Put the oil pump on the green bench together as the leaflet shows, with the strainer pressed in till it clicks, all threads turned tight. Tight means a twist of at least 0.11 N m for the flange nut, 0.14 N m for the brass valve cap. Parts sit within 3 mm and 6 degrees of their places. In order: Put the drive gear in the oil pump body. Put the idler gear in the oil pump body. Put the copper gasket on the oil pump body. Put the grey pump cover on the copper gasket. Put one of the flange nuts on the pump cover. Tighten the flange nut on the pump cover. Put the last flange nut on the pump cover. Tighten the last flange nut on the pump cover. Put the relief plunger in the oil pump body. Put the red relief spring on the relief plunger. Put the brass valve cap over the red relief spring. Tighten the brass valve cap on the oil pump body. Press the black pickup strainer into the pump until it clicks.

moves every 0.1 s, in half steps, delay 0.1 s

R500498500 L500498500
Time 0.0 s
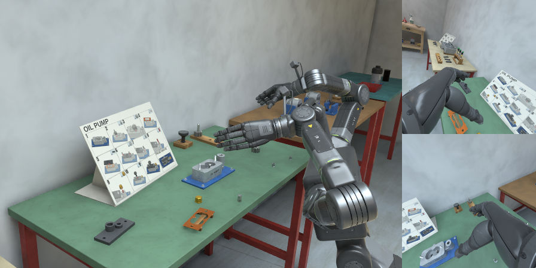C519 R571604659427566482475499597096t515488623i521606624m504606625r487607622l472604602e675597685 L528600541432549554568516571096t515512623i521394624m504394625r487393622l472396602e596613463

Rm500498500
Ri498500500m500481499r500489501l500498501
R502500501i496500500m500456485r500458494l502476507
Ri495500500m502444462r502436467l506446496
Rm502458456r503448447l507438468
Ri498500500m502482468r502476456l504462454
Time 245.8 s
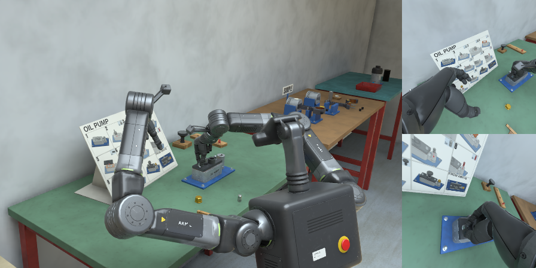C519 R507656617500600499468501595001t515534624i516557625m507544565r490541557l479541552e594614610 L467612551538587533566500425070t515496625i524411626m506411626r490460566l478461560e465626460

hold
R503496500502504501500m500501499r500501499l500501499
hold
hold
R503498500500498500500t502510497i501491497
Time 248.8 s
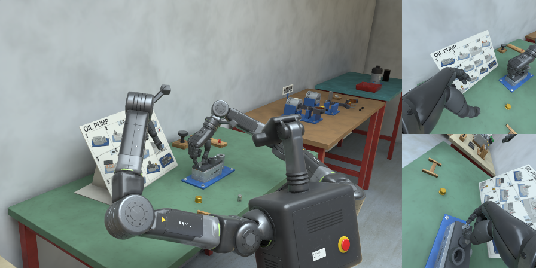C519 R507656617501600500424501435004t516534624i515563625m506543574r490540566l478539559e593637620 L466612551538587533566500425070t515496625i524411626m506411626r490460566l478461560e465626460

R503498500500506500500t499503500i500497500
R504496498500508500500t500503500i500497500
R504498498500518500500t500501500i500501500
R503498500500548500500t501503499i501497499
R503498500500580500500t501508498i501492498m500500498r500500498l501501498e553478518
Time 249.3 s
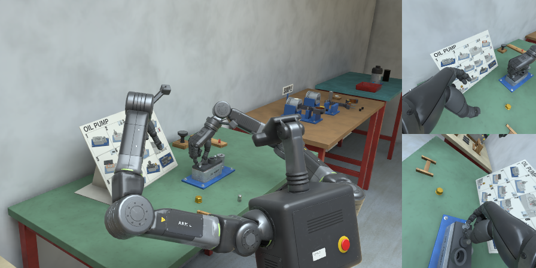C519 R507657617501600501417501444002t515535624i515562625m506543574r490540566l478539559e595637621 L466612551538587533566500425070t515496625i524411626m506411626r490460566l478461560e465626460

R504496498499596502500t502511496i502489496m500500497r500500497
R504496498499600502500m500500497l501501497
R502496497499602502500t503511497i502489497m500500497r500500497
R503496495502600501500m500500497r500500497l500500498e501438478
R502496494502600501500t504510497i501491498m500500497l500500498
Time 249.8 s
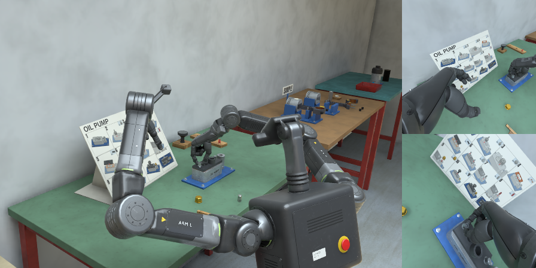C519 R507657617501600499404501527000t513537624i517559624m506543570r490540562l479540556e606628623 L467612551538587533566500425070t515496625i524411626m506411626r490460566l478461560e465626460

R501496496500600500500m500500497r500500497l500500498e463440456
R500498497500600500500
R500498497501600498500t506511496m500500497r500501497l500501498
R500496497501600498500
R500496497500596500500i501494497m500500497l500501498
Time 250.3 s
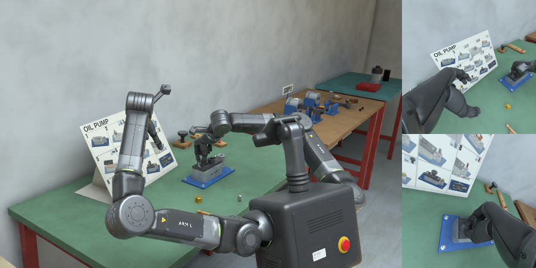C519 R508657617500600499461501592000t512536624i516557625m507543566r490540558l479541553e597615613 L467612551538587533566500425070t515496625i524411626m506411626r490460566l478461560e465627461

R500496497500562500500i500494498m500501498r500501498
hold
hold
Rt508512497m500501499r499502499l500501499
Rt506509497i500495498r499501500
